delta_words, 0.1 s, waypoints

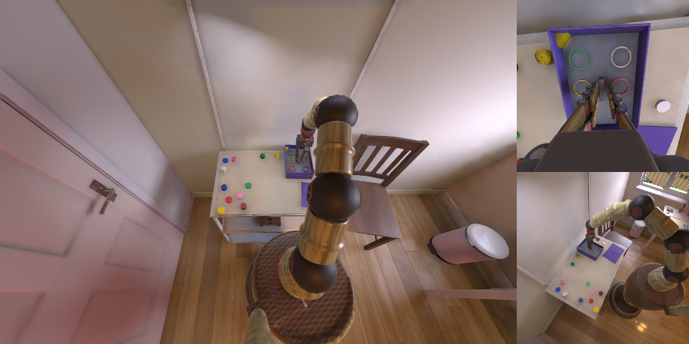R 265 863 700, 0 100 0, 100 0 -3, 19. Base. Camera 951, 0 83 56, 100 0 0

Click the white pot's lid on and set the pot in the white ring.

R right 34 up 27 near 16 tipaway 0 open 30 B500500500
